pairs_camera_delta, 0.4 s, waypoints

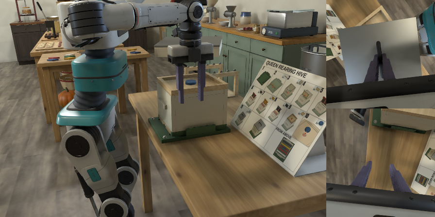R 87 -34 966, 4 94 35, 96 -13 24, 54. L 110 -305 1266, -2 99 11, -98 -4 21, 11. Base. Camera 529, -4 -94 -35

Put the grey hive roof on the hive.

R: position x=+0 y=+0 z=+0 rotation rx=+0.1 ry=+0.1 rz=-0.1 | L: position x=-3 y=+54 z=-73 rotation rx=-1.1 ry=-15.5 rz=-6.2 grip=-11 | base forward=+0 left=+0 turn_left=+0.0
